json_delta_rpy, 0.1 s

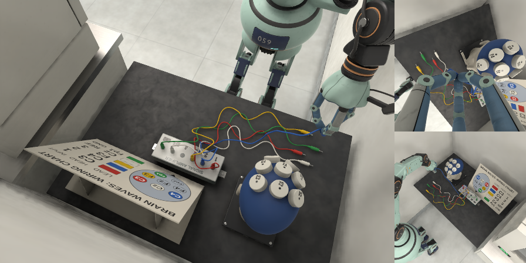R 533 212 283, 37 6 -93, 56 -81 18, 5, tips 0 -18 147, 7 0 144, -7 0 144. Base. Camera 897 37 839, -39 -17 -91, -39 92 -1

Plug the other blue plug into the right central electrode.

{"arm": {"position": {"x": 8.6, "y": 5.4, "z": 11.5}, "rotation": {"roll": -5.2, "pitch": -1.0, "yaw": 4.8}, "grip": 0.06}}
